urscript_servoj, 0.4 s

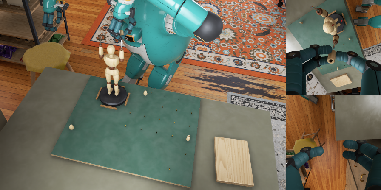R joints 139 81 -90 118 117 -90 34, 423 -198 256, 1 0 -100, 86 51 1, 35, tips 0 -27 129, 12 26 131, -12 25 131. L joints 147 80 -73 118 -52 102 -103, 362 173 369, 10 -3 -100, -100 -2 -10, 4, tips 0 12 129, 12 -10 131, -12 -9 130. Torso joints 390. Base. Camera 940 777 990, -51 -42 -75, -68 73 5
servoj([2.4273, 1.4106, -1.5624, 2.0582, 2.0379, -1.5681, 0.5999]) # right
rq_move(183) # right
set_thumb([0.000, -0.027, 0.129]) # right
set_index([0.012, 0.026, 0.131]) # right
set_middle([-0.012, 0.025, 0.131]) # right
servoj([2.5657, 1.3978, -1.2770, 2.0600, -0.9103, 1.7856, -1.7975]) # left
rq_move(246) # left
set_thumb([0.000, 0.012, 0.129]) # left
set_index([0.012, -0.010, 0.131]) # left
set_middle([-0.012, -0.009, 0.130]) # left
set_torso([0.390])
set_base([0.000, 0.000, 0.0000])

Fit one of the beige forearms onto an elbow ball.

rq_move(184) # right
set_index([0.012, 0.025, 0.131]) # right
servoj([2.5481, 1.4014, -1.2766, 2.0800, -0.9157, 1.7598, -1.7900]) # left
rq_move(255) # left
set_thumb([0.000, 0.009, 0.128]) # left
set_index([0.012, -0.006, 0.129]) # left
set_middle([-0.012, -0.008, 0.130]) # left
